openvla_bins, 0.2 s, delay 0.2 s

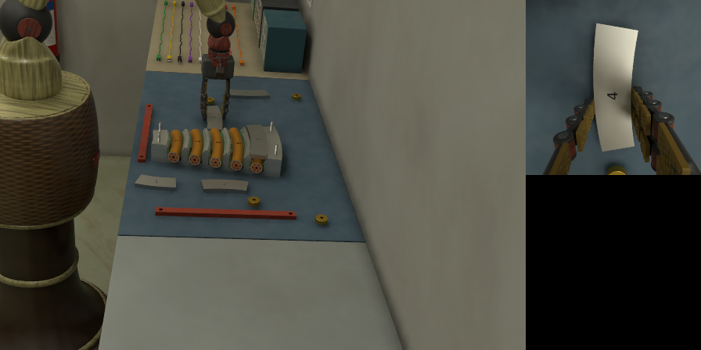R -149 -193 2050, -11 85 52, -98 0 -20, 45. Base. Camera 935, 10 -85 -51

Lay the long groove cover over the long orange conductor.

128 124 126 128 128 128 66 128 128 128
